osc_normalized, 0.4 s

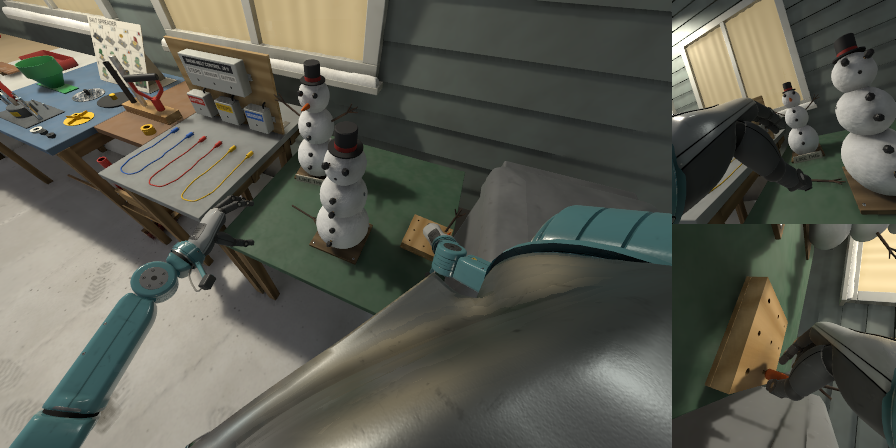R 258 -561 63, -11 -73 -68, 99 -17 1, 18, tips 16 24 124, 16 70 125, 6 43 74. L 521 -37 239, 15 -74 -65, -67 40 -62, 85, tips 15 3 125, 21 -97 125, 4 -96 125. Base. Head -33 54. Camera 113 -40 702, 49 -32 -81, -55 -84 0

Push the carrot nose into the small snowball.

[-0.010, -0.056, -0.053, 0.002, -0.006, 0.000, 0.71, 0.000, 0.014, -0.003, 0.000, -0.015, -0.003, 0.000, 0.000, 0.000, 0.000, 0.000, 0.000, 0.000, 0.000, 0.000, -0.78, 0.000, 0.000, 0.000, 0.000, 0.000, 0.000, 0.000, 0.000, 0.000, 0.000, 0.000, 0.000, 0.000, 0.000]
